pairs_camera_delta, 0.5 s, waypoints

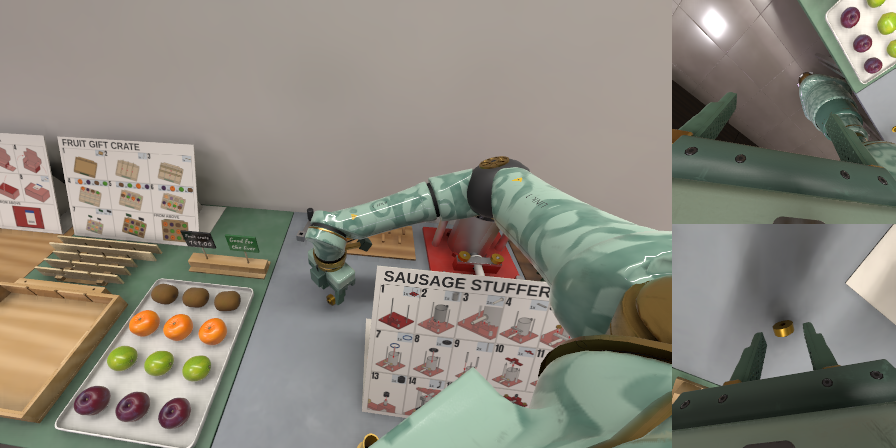R -9 165 660, 2 72 69, 63 52 -57, 46. L -511 259 138, 0 72 70, 87 -35 35, 110. Base. Camera 625, 0 -72 -69

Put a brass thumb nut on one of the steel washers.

R: position x=+8 y=-2 z=+4 rotation rx=-23.9 ry=-19.0 rz=+20.9 | L: position x=+0 y=+0 z=+0 rotation rx=-0.1 ry=+0.0 rz=+0.0 | base forward=+0 left=+0 turn_left=+0.0
